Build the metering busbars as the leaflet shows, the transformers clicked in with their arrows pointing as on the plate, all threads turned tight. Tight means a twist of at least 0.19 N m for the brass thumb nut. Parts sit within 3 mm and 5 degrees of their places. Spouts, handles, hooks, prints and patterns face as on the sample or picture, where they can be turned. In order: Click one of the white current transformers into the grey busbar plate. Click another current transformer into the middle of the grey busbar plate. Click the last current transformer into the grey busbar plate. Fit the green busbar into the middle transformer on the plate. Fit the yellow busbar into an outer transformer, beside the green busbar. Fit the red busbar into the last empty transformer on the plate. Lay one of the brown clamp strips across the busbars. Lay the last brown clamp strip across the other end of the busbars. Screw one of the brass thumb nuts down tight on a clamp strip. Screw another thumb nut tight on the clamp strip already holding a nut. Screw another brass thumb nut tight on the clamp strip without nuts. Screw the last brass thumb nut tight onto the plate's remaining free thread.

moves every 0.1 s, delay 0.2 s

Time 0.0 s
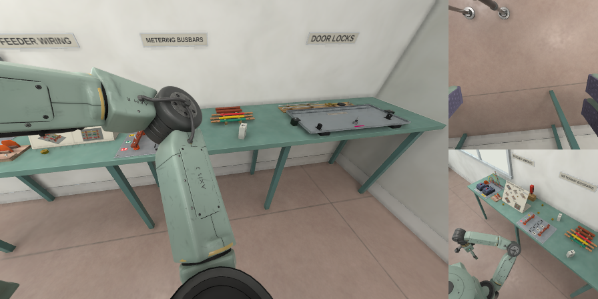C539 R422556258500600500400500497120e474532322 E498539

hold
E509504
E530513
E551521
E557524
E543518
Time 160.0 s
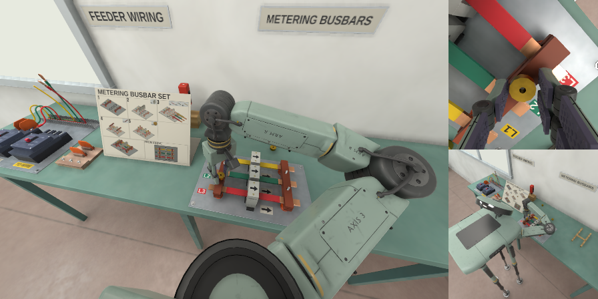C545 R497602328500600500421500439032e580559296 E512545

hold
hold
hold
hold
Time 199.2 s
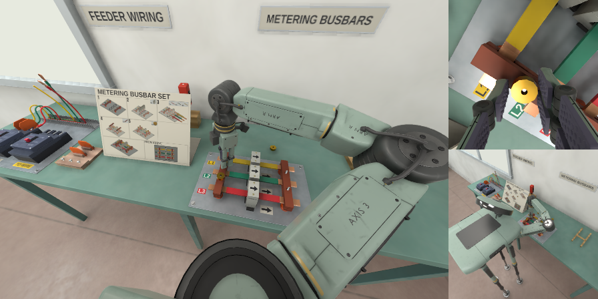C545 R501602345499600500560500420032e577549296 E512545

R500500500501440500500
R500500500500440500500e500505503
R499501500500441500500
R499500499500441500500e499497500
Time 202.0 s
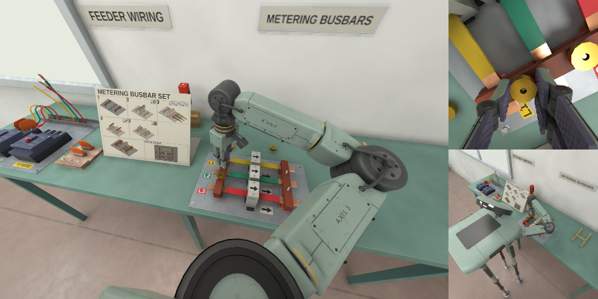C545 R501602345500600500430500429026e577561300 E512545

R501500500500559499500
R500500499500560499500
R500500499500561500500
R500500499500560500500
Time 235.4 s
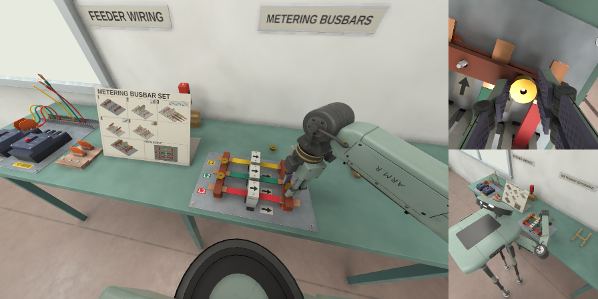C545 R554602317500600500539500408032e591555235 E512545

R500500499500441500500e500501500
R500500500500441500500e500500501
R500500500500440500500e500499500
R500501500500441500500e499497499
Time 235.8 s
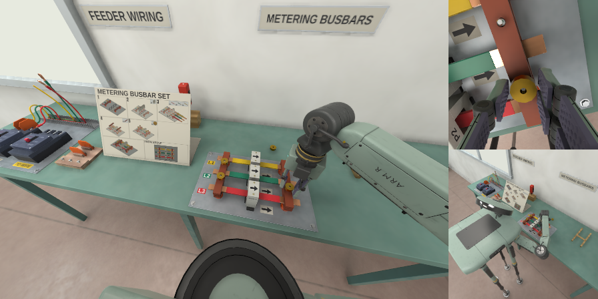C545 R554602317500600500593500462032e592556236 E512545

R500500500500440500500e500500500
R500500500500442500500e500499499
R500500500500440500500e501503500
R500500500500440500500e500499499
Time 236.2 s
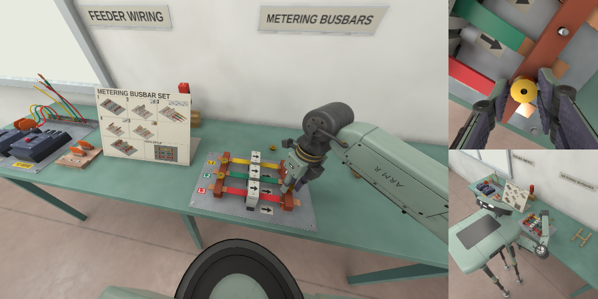C545 R554602317500600500583500556032e591555236 E512545

R500500501500439500500e501503501
R501500500500440500500e500500500
R500500500500440500500e501502500
R500500500500441500500e499495498
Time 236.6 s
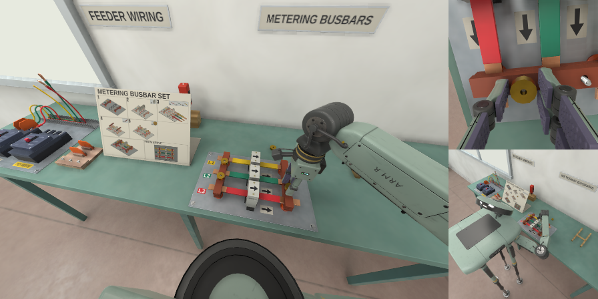C545 R554602317500600500519500598032e592556236 E512545

R500500500500441500500e500501501
R500500500500440500500e500499500
R500500500500439500500e501504501
R500500500500441500500e499498500
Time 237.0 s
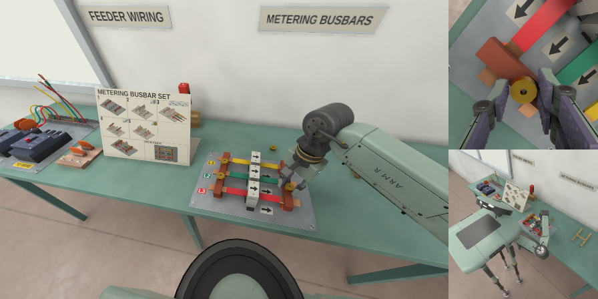C545 R554603317500600500427500569032e592556236 E512545

R500500500500442500500e501503502
R500500500500443500487
R500500501500460500500
hold
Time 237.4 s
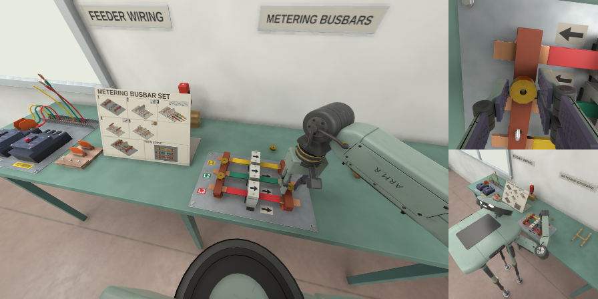C545 R554603317500600500401500488032e592559237 E512545

R499500500500497500500
hold
hold
R499500500500500500492
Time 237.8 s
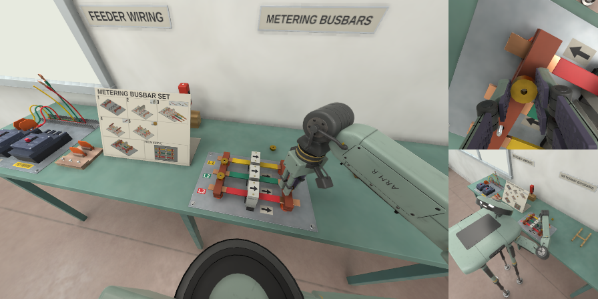C545 R554603317500600500403500474026e593561237 E512545

hold
R499500500500502500500
R499500500500521500500
R499500500500544500500e495479494
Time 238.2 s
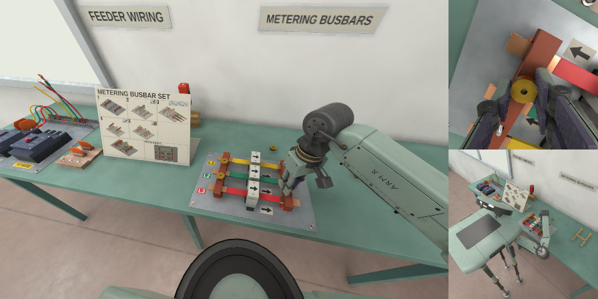C545 R554603317500600500403500475025e593561237 E512545

R499500500500557500500
R499500500500560500500
R499500500500561500500
R499500500500561500500e490471493
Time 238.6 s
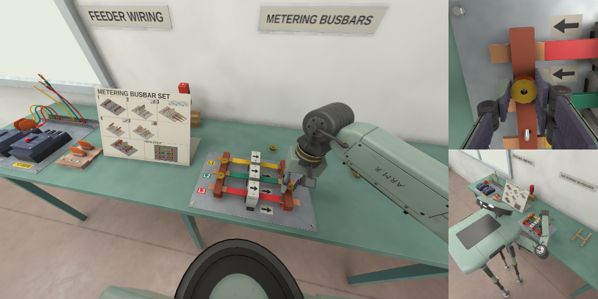C545 R554603317500600500411500546025e590552235 E512545

R499500500500560500500e494483496
R499500500500559500500e497492498
R499500500500559500500e500500500
R499500500500559500500e500500501
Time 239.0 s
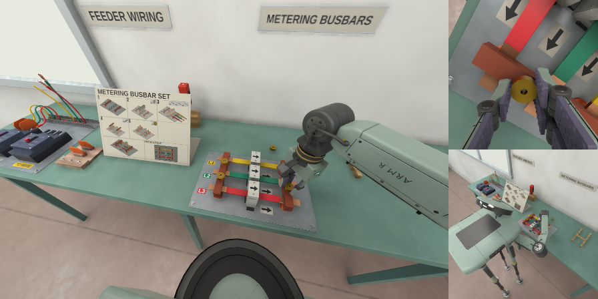C545 R554603317500600500471500596025e588545233 E512545

R499500501500558500500e500499500
R500500501500560500500e501502501
R500500500500560500500e500499500
R500500500500560500500e501501500
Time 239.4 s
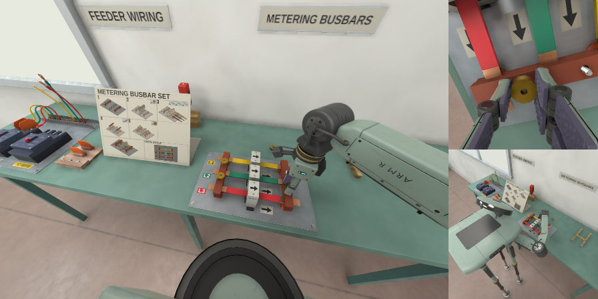C545 R554602317500600500564500577025e588544233 E512545

R500500500500559500500e500499500
R500500500500560500500e500501500
R500500500500559500500e501502500
R500500500500559500500e499499500
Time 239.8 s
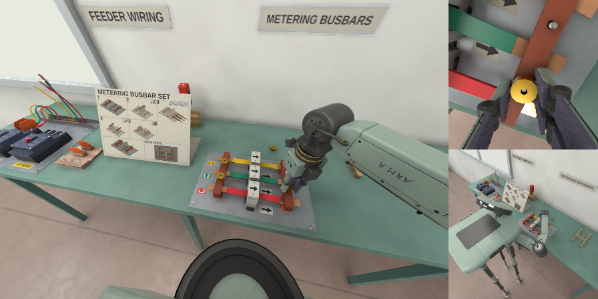C545 R554603317500600500600500509025e588544233 E512545

R500500500500560500500e500501500
R500500500500559500500e499498499
R500500500500560500500e501501500
R500500499500559500500e500501500
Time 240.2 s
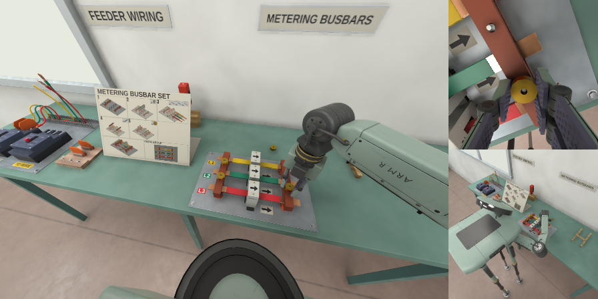C545 R554603317500600500562500422025e587544233 E512545

R500500499500559500500e500499500
R500500499500560500500e500501500
R500500499500560500500e499497500
R500500499500559500500
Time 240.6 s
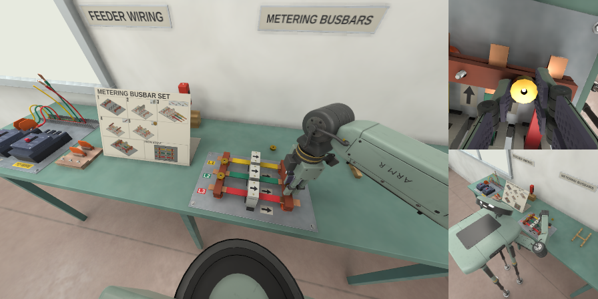C545 R554603317500600500479500402025e588544233 E512545

R499500499500539500500
R499500499500515500500
R499500499500503500500
hold
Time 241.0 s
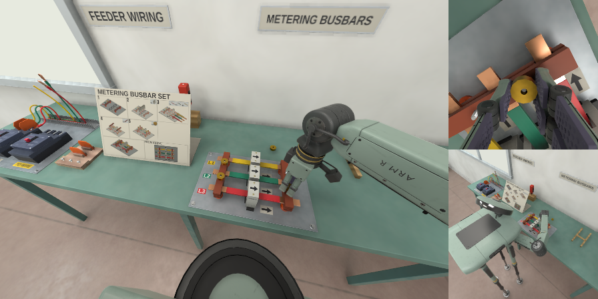C545 R554603317500600500429500430025e586539232 E512545

R499500499500499500510
R499500499500499500507
R499499499500498500500
R500498500500480500500
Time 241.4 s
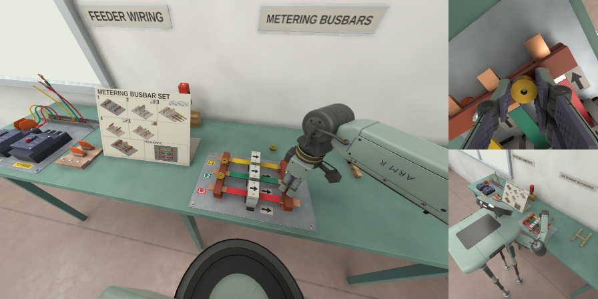C545 R554603317500600500429500430029e585539232 E512545

R500499500500457500500e510523505
R500500500500445500500
R500501500500443500500
R500500500500442500500
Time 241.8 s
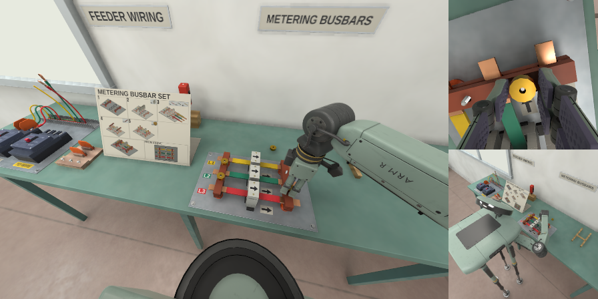C545 R554603317500600500474500403032e589547233 E512545

R500500500500441500500
R500500500500441499500e504512505
R500500501500442499500e502506503
R500500500500442500500e499497500
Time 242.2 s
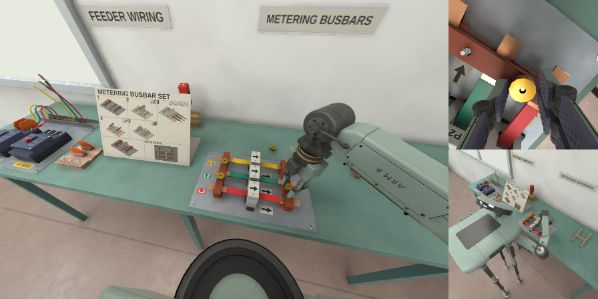C545 R554603317500600500557500418032e591556235 E512545

R500501500500442500500e500500500
R500500500500441500500e499497500
R500500500500442500500e501502501
R500500500500441500500e500498500
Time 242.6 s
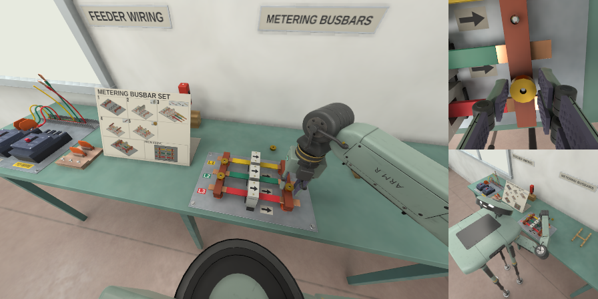C545 R554603317500600500599500490032e591556236 E512545

R500500500500441500500e501503501
R500500500500442500500e500499500
R500500500500441500500e501503501
R501500500500441500500e499497499
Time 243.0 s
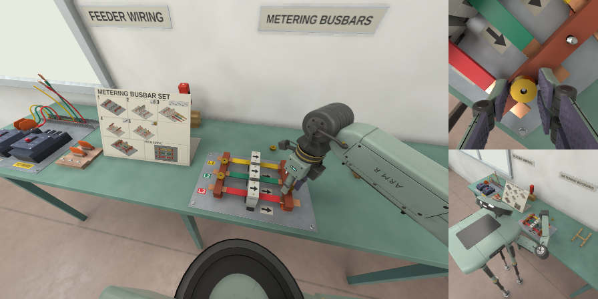C545 R554603317500600500579500562032e592556236 E512545

R500500500500441500500e500502502
R500500500500442500500e500499500
R500500500500441500500e501503501
R500500500500440500500e500499499
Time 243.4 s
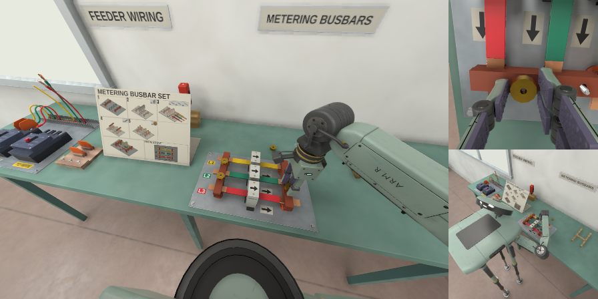C545 R554602317500600500504500600032e592556236 E512545

R500500500500442500500e499497499
R500500500500442500500e499496499
R500500500500444500487
R500500500500460500500
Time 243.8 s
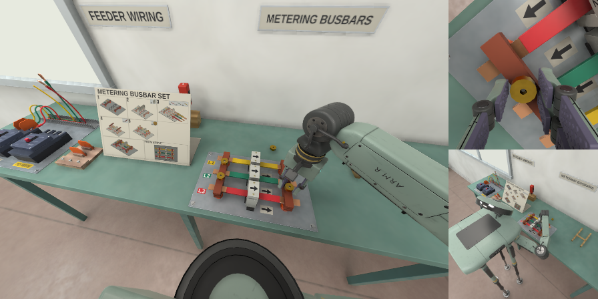C545 R554602317500600500426500567032e592556236 E512545

R500500501500484500500
hold
hold
R499500500500500500492
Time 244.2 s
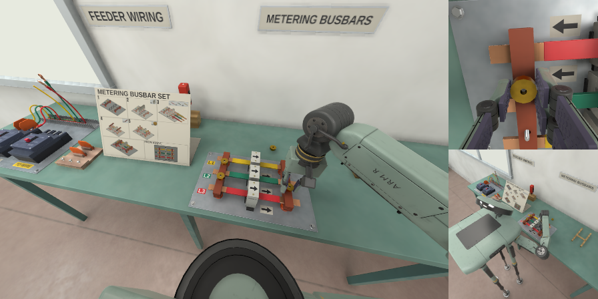C545 R554603317500600500404500526026e592559237 E512545

hold
hold
R499500500500502500500
R499500500500520500500e497488497
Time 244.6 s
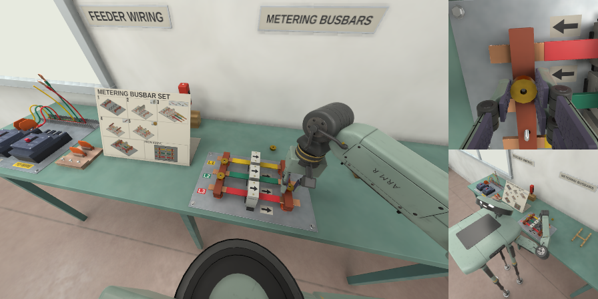C545 R554603317500600500403500526026e592559237 E512545

R499500500500543500500
R500500500500556500500
R500500500500560500500
R500500500500559500500
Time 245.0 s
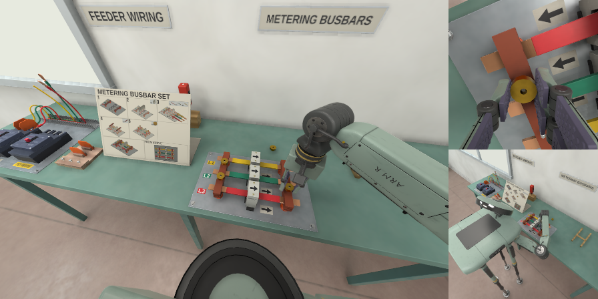C545 R554603317500600500422500563026e591555235 E512545

R500500500500559500500
R500500500500558500500e495488498
R500500500500558500500e500501501
R500500500500559500500e500499500
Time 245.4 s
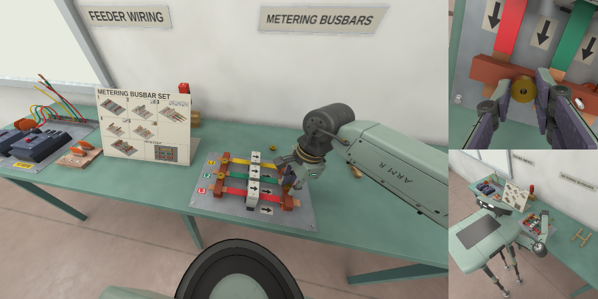C545 R554603317500600500510500599026e588544233 E512545

R500500500500559500500e500501501
R500500500500560500500e500499500
R500500500500558500500e500500501
R500500500500559500500e501501501
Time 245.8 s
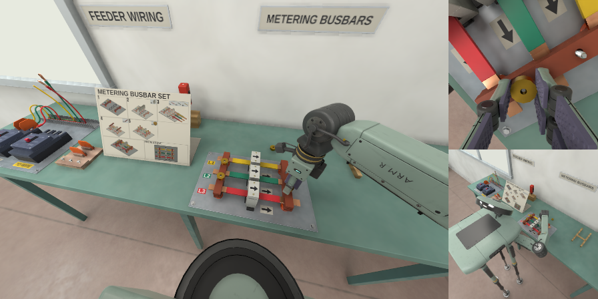C545 R554603317500600500583500556026e587544232 E512545

R500500500500559500500e500499500
R500500500500551500500e499498500
R500500500500541500500e501503501
R500500499500536500500
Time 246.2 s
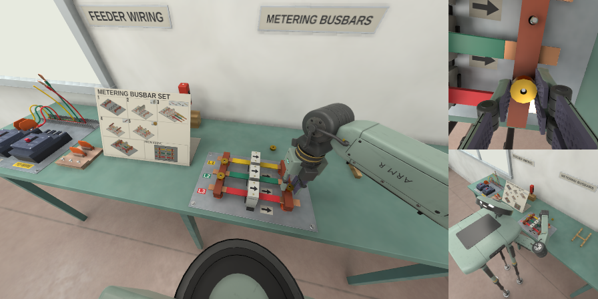C545 R554603317500600500599500484026e588544233 E512545

R500500499500536500500e499497500
R500500499500535500500e502504501
R500500499500535500500
R500500499500536500500e501504501
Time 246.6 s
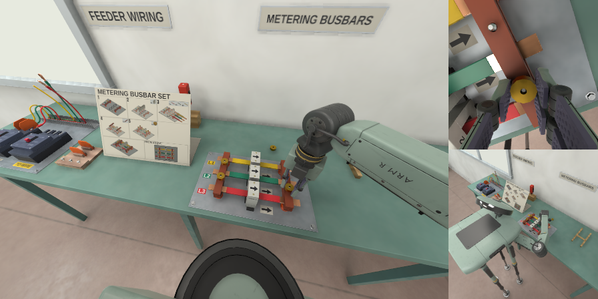C545 R554603317500600500572500431026e588544232 E512545

R500500499500534500500e502505501
R499500499500528501500
R500500500500492500500e500500500
hold
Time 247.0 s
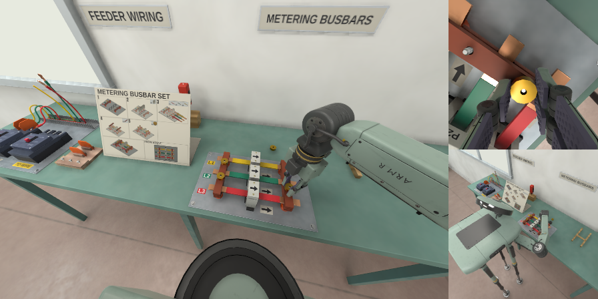C545 R554603317500600500537500407026e588545233 E512545

hold
hold
hold
R499498499499516500500
R498497499499531500500e500499502
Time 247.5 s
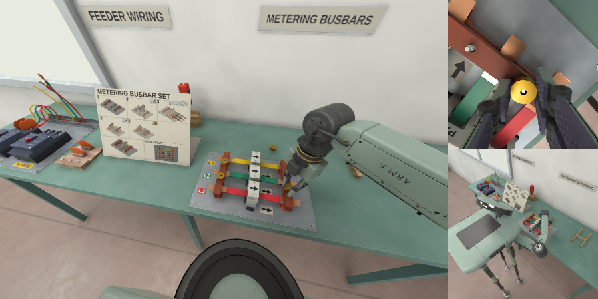C545 R554603317500600501547500411025e588545233 E512545

R498497499499524500500e503506503
R498497499499510501500
hold
hold
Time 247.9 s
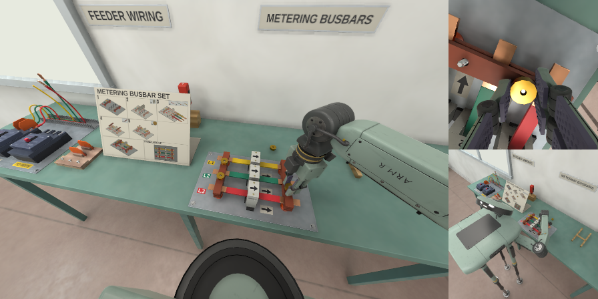C545 R554602317501600500520500402025e588545233 E512545

R500500500500500500500
hold
hold
hold
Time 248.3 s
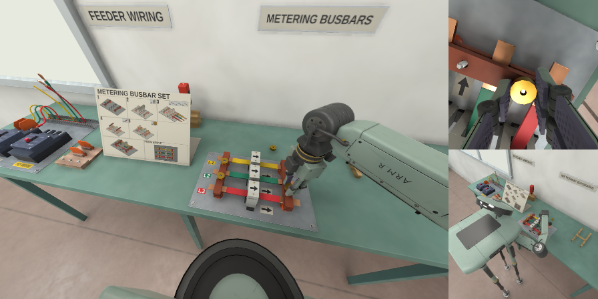C545 R555603317501600500520500402025e588545233 E512545

R499500500500500500513
hold
hold
hold
hold
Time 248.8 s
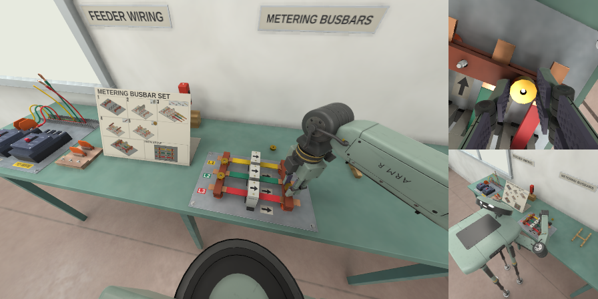C545 R554603317501600500520500402036e588545233 E512545

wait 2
R500499500
R500497500500501500500
R501497500499502501500
R501498500
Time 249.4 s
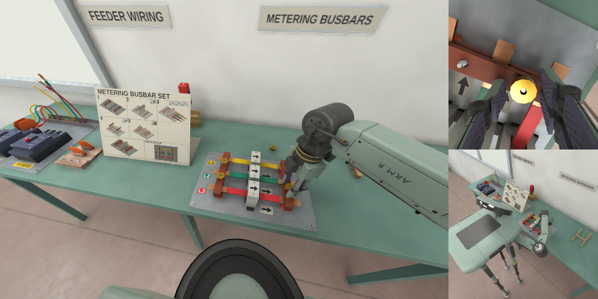C545 R554602317501600500520500402038e588545233 E512545

hold
hold
R499492500500495500500
R498484502500487500500
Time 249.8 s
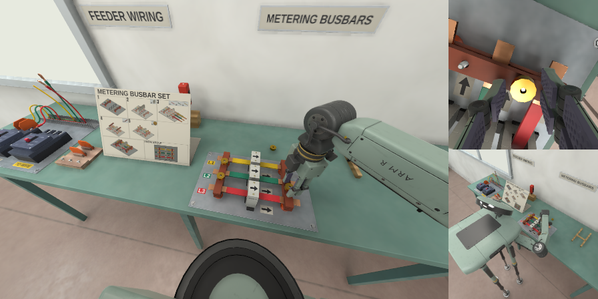C545 R555601317500600499518499402038e588545233 E512545

R499476510500476500500
R501472520501465500508
R502476535500457500500
R502484547500452500500
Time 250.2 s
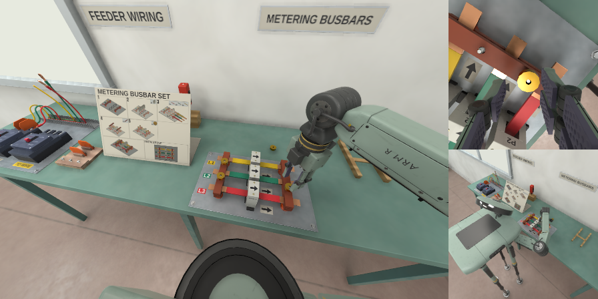C545 R554594320500600500543500410038e588544236 E512545

R502493557500451500500
R503498563501450500500e494501559
R503503566501450500500e489500559
R503508564501451499500
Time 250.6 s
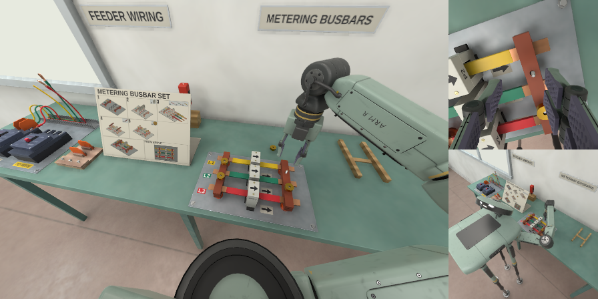C545 R555587344499600499595501469046e589547263 E512545

R503519562502452500500
R503529555502458500500
R502537539501471499500
R501539523501483499500
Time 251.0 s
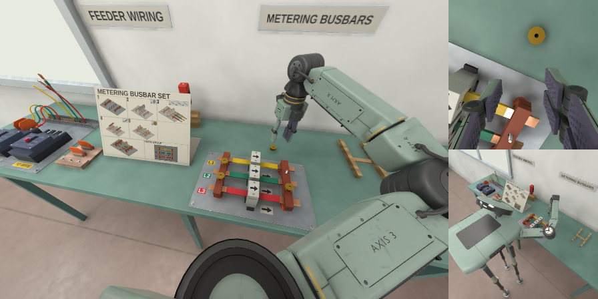C545 R557593367498600499596502529046e585551282 E512545

R501531510502492499500
R502520503
R501510500501500500500
hold
